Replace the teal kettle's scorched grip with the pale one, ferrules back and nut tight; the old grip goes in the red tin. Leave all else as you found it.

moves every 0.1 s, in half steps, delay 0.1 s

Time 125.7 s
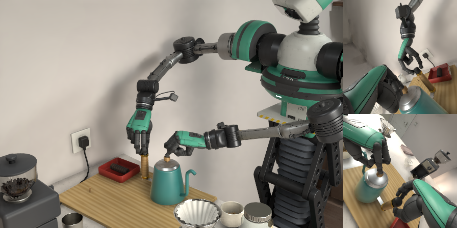C521 R473661580499600502487501401029t515525624i524569626m506569626r490541564l479539558e513597676 L494658563435576505576565493000t521456580i517449625m506456575r490460566l478461560e601605504

R497498495500410498500r500500502
R498500498500396500500
R498500498500386498500r500500501
R501500496500384498500e471528388
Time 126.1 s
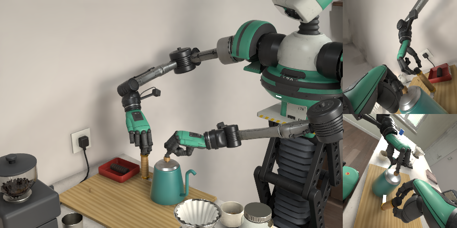C521 R472660580499600501549501413029t515525624i524569626m506569626r490541566l479539559e510604667 L494658563435576505576565493000t521456580i517449625m506456575r490460566l478461560e601605504

R503500496502384498500
R502500498502384500500
R502500498502400500500
R502498498504424501500
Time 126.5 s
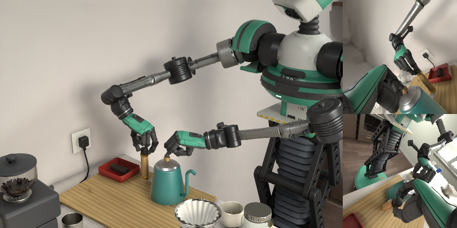C521 R473660580500600499599500487029t515525624i524569626m506569626r490540566l479539560e504608639 L494658563435576505576565493000t521456580i517449625m506456575r490460566l478461560e601605504

R502500500504456501500
R500500500502482500500
R498500500502496500500
hold
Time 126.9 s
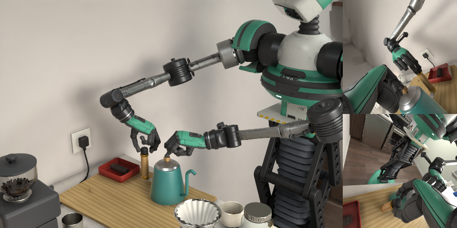C521 R474660580500600500600500508029t515525624i524569626m506569626r490540566l479539560e504607634 L494658563435576505576565493000t521456580i517449625m506456575r490460566l478461560e601605504

Ri500498500m500498500
R498502500t500504500i500494500m500494500 Li500503499
R496502501
hold
R498502500500502500500t501505499i499497499m500498499
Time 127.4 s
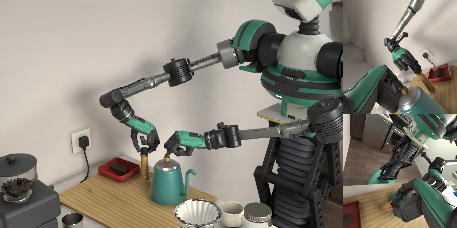C521 R473660580500600500600500507022t515527624i524564626m506564626r490540566l479539560e504607634 L494658563435576505576565493000t521456580i517449625m506456575r490460566l478461560e601605504

R498502500500518500500t502516495i498493497m500493496r500500497l501501498
R496500499500542500500t502514496m500494497e499500532
R496500499500572500500t502515496r500500497l501500497
R496500499500598500500t502517494i499491497m499492496r500500497l500500498
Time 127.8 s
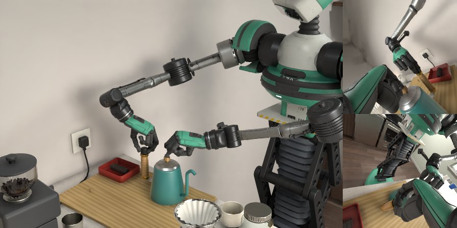C521 R473661580500600501599501485018t514530624i523563625m506563625r490540563l479540558e504608641 L494658563435576505576565493000t521456580i517449625m506456575r490460566l478461560e601605504

R496500501498612500500t503521493i499489497m499490496r500500497l500500498
R494500501498616500500t503524491i498487496m499489495r500500497l500500498e524484617
R494500499498616500500t503524491m500488495r500500497l501501498 Li501504498
R496500499498616502500t503521492l500501498
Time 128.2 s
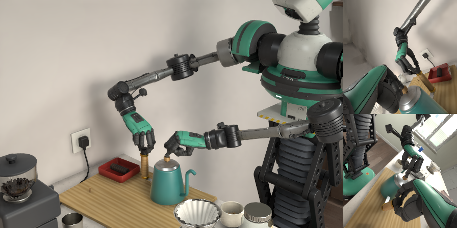C521 R473661580500600502557501418017t515532623i524563625m505563624r490540560l479540555e509605664 L495658563435576505576565493000t521456580i517449625m506456575r490460566l478461560e601605504

R496498499498606502500t502519493i498488496m500490496r500501497l500501498
R498498502498592502500t502517494i498489496m500491496l500500498 L500516498
R498500502498582500500t501515495i498490497m500492497l500501498
R498500500498578500500t501514496r499501499 Li500505498
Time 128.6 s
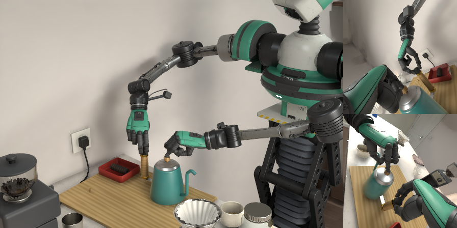C521 R473661580500600501485501401017t515531623i524564625m506563625r490541557l479541552e513597677 L495658563435576505576565493000t521456580i517449625m506456575r490460566l478461560e601605504

R500500500500578500500t501513496m500493497
R502500500502578500500i499491497r499501499
R500502500502588500500r500502499
R500502500502600500500t502513496
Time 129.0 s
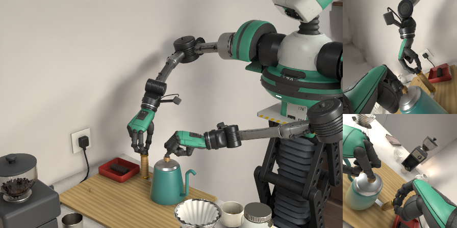C521 R473661580501600501432501426017t514531623i524563625m506563625r490542556l478542551e514597677 L494658563435576505576565493000t521456580i517449625m506456575r490460566l478461560e601605504

R500500500502610502500
R498502500502614502500 L500514498
R498500500502600502500t500506498i499496499m500497499
R498500500502576500500t499500500i500501500m500501500
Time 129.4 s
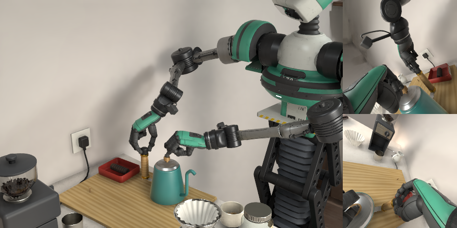C521 R473661580500600500400500498017t515531623i525563625m506563624r490543556l478542551e511611664 L494658563435576505576565493000t521456580i517449625m506456575r490460566l478461560e601605504

R498500500502528498500t500499500m500502500
R500500500502476498500t500499500i500502500m500502500
R500502502502432500500t501499500i500503500m500503500
R500502502500402498500t500499500i500503500m500503500
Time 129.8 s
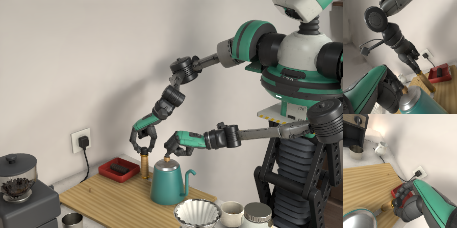C521 R473661580500600500401500512022t514528624i525564625m506564624r490543556l478542551e511612662 L494658563435576505576565493000t521456580i517449625m506456575r490460566l478461560e601605504

R502500500498392498500t500499500
R500498498498394498500
R498498498498402500500t500499500r500499502l500499501
R496498497496412499500t500498500i499501500m500501500r500496503
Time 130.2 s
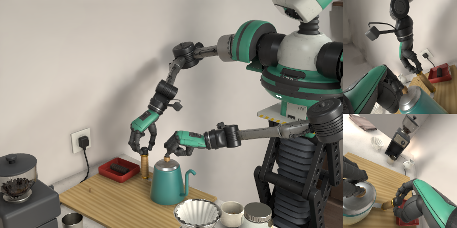C521 R473661581500600502419502441025t514527624i525567625m506567624r490543556l478542551e514599676 L494658563435576505576565493000t521456580i517449625m506456575r490460566l478461560e601605504

R496498499496420499500r500499505l500498505
R494498499498422500500t501498501m500501501r500499503l501499504
R494500497498422500500r500501505
R497500495498420498500r500499505l500500502
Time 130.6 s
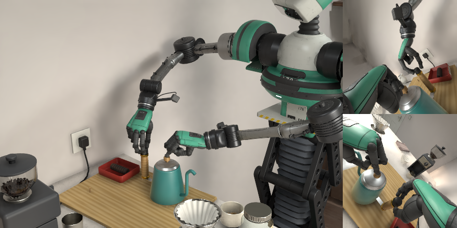C521 R472661581500600502476502403029t515525624i524568625m506568625r490541561l478540556e513598676 L494658563435576505576565493000t521456580i517449625m506456575r490460566l478461560e601605504

R496500497500412498500l500500502
R498500498500398500500r500500502
R499500496500388500500r500500501l500500502
R499500496500384498500e470530390
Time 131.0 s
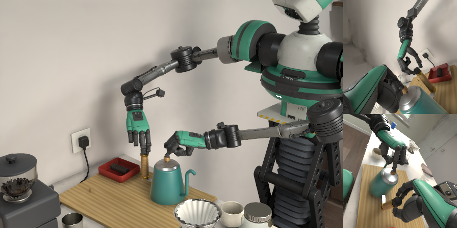C521 R472660580499600501545501411029t515525625i524568625m506569625r490541565l478540558e509607662 L494658563435576505576565493000t521456580i517449625m506456575r490460566l478461560e601605504

R500502498502384498500
R502500498502384500500l501500501
R502498498502396500500
R500498500504420501500e493484430
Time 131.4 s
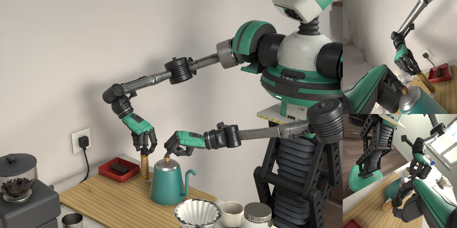C521 R473661580500600499597499476029t515524625i524568625m506569625r490540566l479539559e504609639 L494658563435576505576565493000t521456580i517449625m506456575r490460566l478461560e601605504

R500500502504450501500
R500500502502478500500
R498502500502494500500
hold
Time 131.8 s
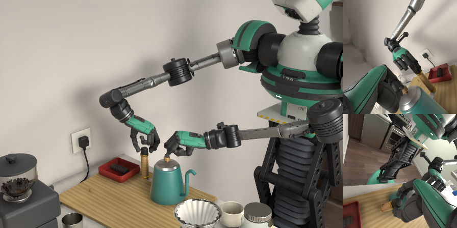C521 R473660580501600500600499507029t515524625i524568625m506569625r490540566l479539559e504607634 L494658563435576505576565493000t521456580i517449625m506456575r490460566l478461560e601605504

hold
Rt500506500i500497501m500495500
R500502500
R500502500500500502500i500495500
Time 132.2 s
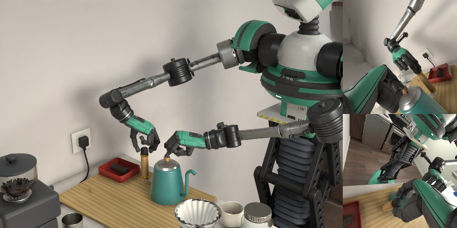C521 R473660580500600501600500507025t515527625i524567626m506566626r490540566l479539559e504607634 L494658563435576505576565493000t521456580i517449625m506456575r490460566l478461560e601605504

R498502500500504502500t500505498i500498499m500499499
R498502500500524500500t500503500i500498500m500499500
R496502497500550500500t500503499i500499500e500500536
R496502499500580500500t501507498i500497499m500497499
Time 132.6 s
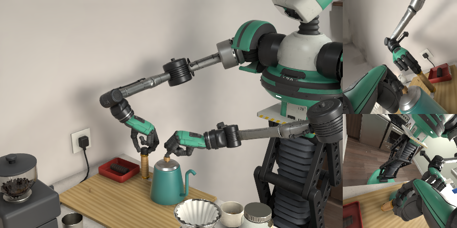C521 R473661580500600501600501494021t514529625i524564626m506564625r490540566l479539559e504607638 L494658563435576505576565493000t521456580i517449625m506456575r490460566l478461560e601605504

R496502501498604500500t502515495i499493497m500493497r500500497l500500498
R496500501498614500500t503516495i499492497m500493497
R496498501498616500500i498492498r500500497l501500497
R498498500498616500500t504517495i498490497m499492497r500500497e527460611
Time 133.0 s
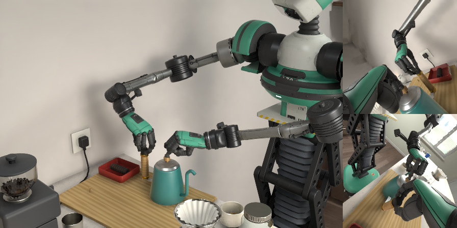C521 R472661580500600502568502427017t514531624i524564625m506563625r490540563l479540558e508607660 L494658563435576505576565493000t521456580i517449625m506456575r490460566l478461560e601605504

R498498500498614502500i498489497r500500497l501501498
R500498500498602502500r500500497l500500498
R500498500496588501500t503515495i498490497m500494497r500500497l500500498
R500498498496580499500t503513496i499492498m500495498l500500498
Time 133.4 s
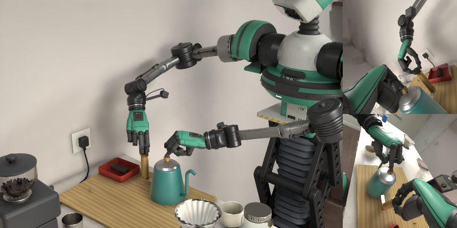C521 R472661580500600502504502400016t514532624i524564625m505562625r490540561l479540555e512599673 L494658563435576505576565493000t521456580i517449625m506456575r490460566l478461560e601605504

R502498498498578500500t503511497i499493498m500496498r500501497l500501498
R502500498500576500500t503510497l500501498
R503500496500578500500t503509498m500497499l500501498
R503500496500592500500r499501499e499544482
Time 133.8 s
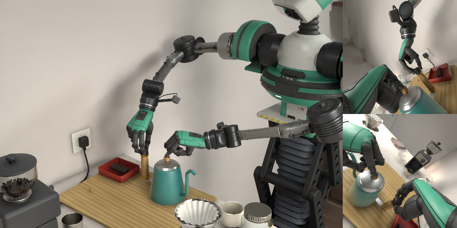C521 R473661581501600501441501419017t514531624i524564625m506562625r490541557l479541552e514595678 L494658563435576505576565493000t521456580i517450625m506456575r490460566l478461560e601605504

R503500496502606502500l500501499
R500500498502612502500r499501499 Li501503498
R499500496502610502500t503506499i499495499m500497499
R499500496502592502500t501502500i500498500m500499500
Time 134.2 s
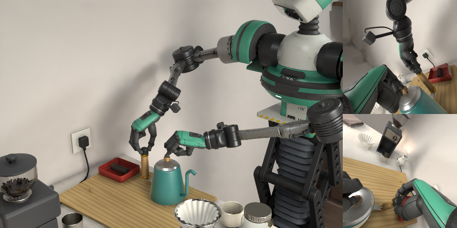C521 R473661581500600500401500484018t514531624i524564625m506562625r490542556l478542551e512611667 L494658563435576505576565493000t521456580i517450625m506456575r490460566l478461560e601605504

R498500498502564500500t500500499i500501500m500501500r500500501l500499500
R498500498502514500500t500499500i500502500m500502500 Li500503498
R498500498502464498500t501499500i500503500m500502500
R500502500502422498500t501499500i500503500m500503500
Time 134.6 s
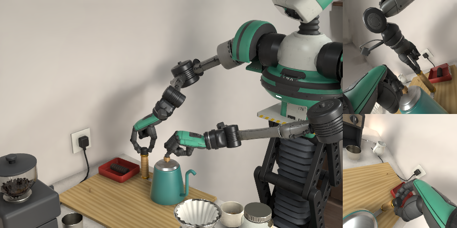C521 R473661580499600500402500518021t513529624i524565625m506564625r490542557l478541551e512616661 L494658562435576505576565493000t521456580i517450625m506456575r490460566l478461560e601605504

R500502502502396498500t501498500i500503500m500503500
R500500502500388498500
R500498500498390498500t500498500m500502500r500499501l501500501e508424552
R498498500498400500500t501498500r500500502l501500503
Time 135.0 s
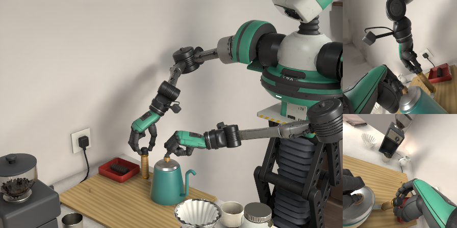C521 R473661580500600502418501442026t514527624i524568625m506567625r490542557l478541551e514600677 L494658563435576505576565493000t521456580i517450625m506456575r490460566l478461560e601605504

R492496499496412499500r500499506l501499503
R492498499496420499500l501498506
R494498499498422500500m501501500r500500504
R494500497500420500500r500500502l500499504
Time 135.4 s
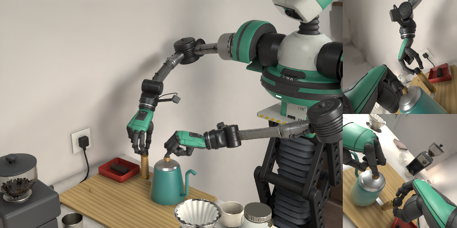C521 R473661580500600501470501405028t515525624i524568625m506568625r490541563l479539556e514598677 L494658563435576505576565493000t521456580i517450625m506456575r490460566l478461560e601605504

R494500497500416498500r500500502l500500502 Li500503499
R496500497500404498500r500500502
R498500498500392500500r500500502
R500502498500384498500e471534396
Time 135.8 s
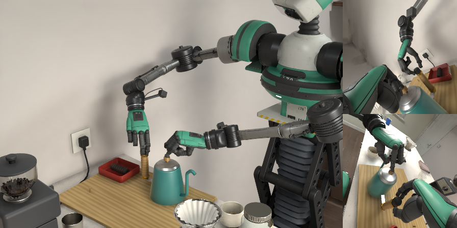C521 R472661580499600501537501407029t515525624i524569625m507569625r490541565l478539559e510607664 L495658563435576505576565493000t521456580i517449625m506456575r490460566l478461560e601605504

R500502498502382498500
R501500496502384500500e473498385
R502500498502390500500
R502498500504410501500
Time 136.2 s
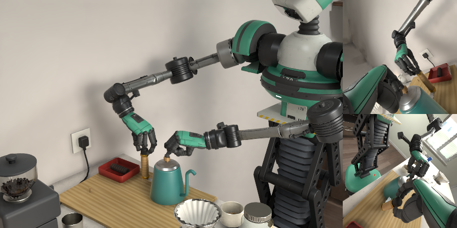C521 R473661580500600499595500468029t515525624i524569625m507569625r490541566l479539559e504609641 L494658563435576505576565493000t521456580i517449625m506456575r490460566l478461560e601605504

R502500502504436501500e492484448
R498500502504466501500 Li500504498
hold
hold
